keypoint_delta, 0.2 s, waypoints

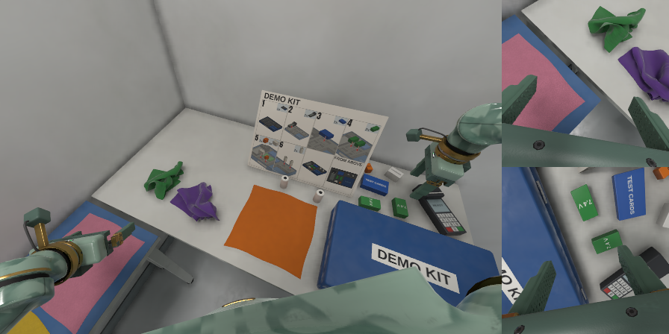R 462 459 306, 1 100 0, 46 0 89, 75. L -354 470 172, -14 74 65, 98 1 19, 110. Base. Head -12 52. Camera 649, 0 78 62, 100 0 0

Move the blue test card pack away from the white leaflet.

R501504504 L500500499 B500500500
